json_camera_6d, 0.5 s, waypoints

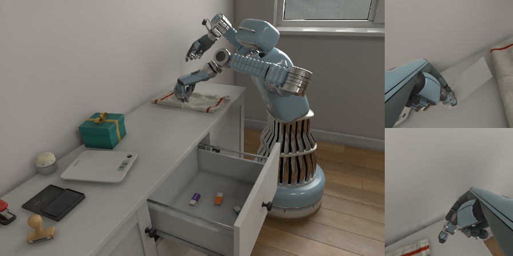R -15 -381 1582, -45 88 -18, -47 -5 88, 14, tips 17 62 127, 16 116 128, 7 70 82, -9 63 71, -21 61 63. L -35 -126 1256, -1 88 48, 100 3 -4, 0, tips 18 -79 126, 18 -95 126, 7 -71 67, -10 -64 58, -22 -63 51. Camera 806, -7 -88 -48
{"right": {"position": [-0.015, -0.381, 1.582], "rotation": [-0.763, -0.480, -0.433, -0.467, -0.052, 0.883], "gripper": 0.014, "thumb": [0.017, 0.062, 0.127], "index": [0.016, 0.116, 0.128], "middle": [0.007, 0.070, 0.082], "ring": [-0.009, 0.063, 0.071], "little": [-0.021, 0.061, 0.063]}, "left": {"position": [-0.035, -0.126, 1.256], "rotation": [0.049, -0.483, 0.874, 0.999, 0.030, -0.040], "gripper": 0.000, "thumb": [0.018, -0.079, 0.126], "index": [0.018, -0.095, 0.126], "middle": [0.007, -0.071, 0.067], "ring": [-0.010, -0.064, 0.058], "little": [-0.022, -0.063, 0.051]}}

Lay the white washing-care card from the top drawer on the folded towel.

{"right": {"position": [-0.015, -0.381, 1.582], "rotation": [-0.763, -0.480, -0.432, -0.468, -0.051, 0.882], "gripper": 0.012, "thumb": [0.017, 0.063, 0.127], "index": [0.016, 0.116, 0.127], "middle": [0.007, 0.069, 0.082], "ring": [-0.009, 0.063, 0.071], "little": [-0.020, 0.060, 0.063]}, "left": {"position": [-0.053, -0.174, 1.381], "rotation": [0.442, -0.459, 0.771, 0.896, 0.263, -0.358], "gripper": 0.000, "thumb": [0.018, -0.087, 0.123], "index": [0.019, -0.090, 0.125], "middle": [0.007, -0.068, 0.066], "ring": [-0.010, -0.065, 0.059], "little": [-0.021, -0.063, 0.051]}}
